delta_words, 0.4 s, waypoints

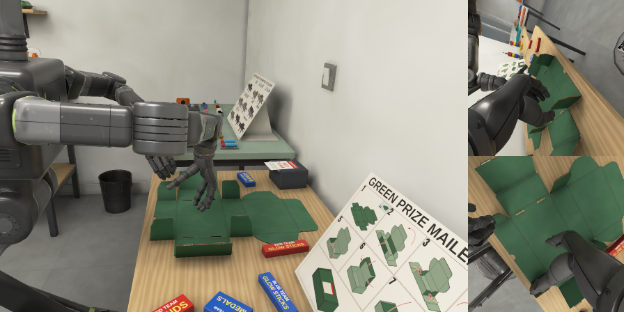R -123 452 864, -62 74 -27, 62 67 41, 96, tips 15 -13 123, 21 101 126, 4 106 125, -13 106 122, -28 104 102. L -208 446 1003, 47 88 1, -12 5 99, 30, tips 15 -25 124, 21 -69 125, 4 -69 125, -12 -70 122, -28 -72 109. Base. Camera 1325, 1 35 94, 100 -4 0

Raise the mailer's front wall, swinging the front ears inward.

R down 10t500500500i500504498m500500500r500500500l500500501 L down 10 ccw 1 tipright 2 close 6t500495500i500504500m500506500r500505500l500505500 B500500500
